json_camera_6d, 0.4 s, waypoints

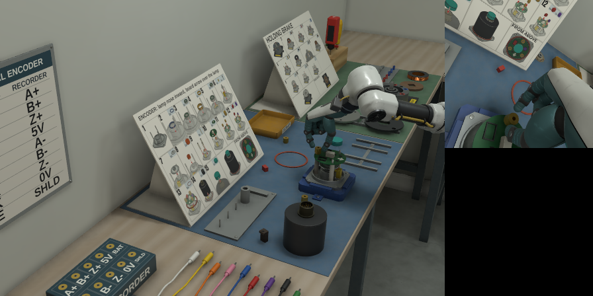R 255 -7 1491, 0 89 46, -76 -30 57, 11, tips 15 29 124, 15 65 125, 7 45 63, -9 43 57, -21 41 51. Base. Camera 797, 0 -89 -46
{"arm": {"position": [0.255, -0.007, 1.491], "rotation": [-0.645, 0.356, -0.676, -0.764, -0.296, 0.573], "gripper": 0.011, "thumb": [0.015, 0.029, 0.124], "index": [0.015, 0.065, 0.125], "middle": [0.007, 0.045, 0.063], "ring": [-0.009, 0.043, 0.057], "little": [-0.021, 0.041, 0.051]}, "base": [0.000, 0.000, 0.000]}

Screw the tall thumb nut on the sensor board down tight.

{"arm": {"position": [0.254, -0.008, 1.492], "rotation": [0.177, 0.455, -0.873, -0.984, 0.081, -0.158], "gripper": 0.011, "thumb": [0.015, 0.029, 0.124], "index": [0.015, 0.065, 0.125], "middle": [0.006, 0.044, 0.072], "ring": [-0.010, 0.041, 0.063], "little": [-0.021, 0.039, 0.056]}, "base": [0.000, 0.000, 0.000]}
